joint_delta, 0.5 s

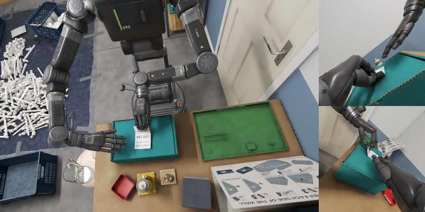R joints 56 36 -48 58 106 -76 -76, 551 -206 945, 3 25 -97, 13 96 25, 30, tips 55 104 74, 27 143 97, 5 153 102, -18 145 98, -40 120 89. L joints 59 17 -94 104 -22 -83 93, 504 -42 975, 66 -7 -75, -74 9 -67, 0, tips 15 -41 124, 21 -52 125, 4 -54 125, -12 -47 121, -28 -51 109. Torso joints 374. Base. Camera 790 110 1776, -43 -6 -90, 10 99 -11

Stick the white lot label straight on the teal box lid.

R500500500500500500500499i500500500m500500500r500500500l499503496 L490479508486496465500500t500493498i499507497m500502499r500501500l500500500 B500500500
